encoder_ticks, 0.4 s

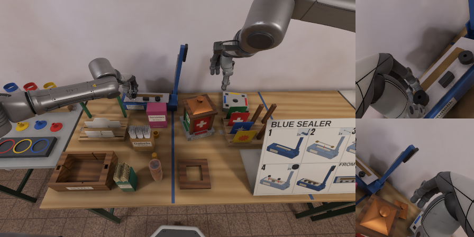R joints 85 61 -65 113 -111 76 -117, 583 -114 323, 0 0 -100, 98 19 0, 64, tips 12 11 134, 26 91 135, 7 91 136, -11 43 71. L joints 54 56 -68 95 46 -49 48, 737 257 98, 0 0 -100, -97 25 0, 14, tips 16 -33 134, 26 -68 136, 7 -59 134, -11 -47 60. Torso joints 761. Base. Head 2 50. Camera 133 4 655, 63 3 -77, 4 -100 0
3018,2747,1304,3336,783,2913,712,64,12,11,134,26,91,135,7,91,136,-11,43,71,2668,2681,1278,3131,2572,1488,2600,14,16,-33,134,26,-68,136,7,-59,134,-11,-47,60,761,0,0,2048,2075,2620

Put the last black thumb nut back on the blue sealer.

3018,2747,1304,3336,783,2913,712,64,12,10,134,26,91,135,7,91,136,-11,43,70,2663,2674,1277,3120,2568,1494,2597,0,13,-47,130,23,-53,131,7,-59,135,-11,-46,61,761,0,0,2048,2075,2620
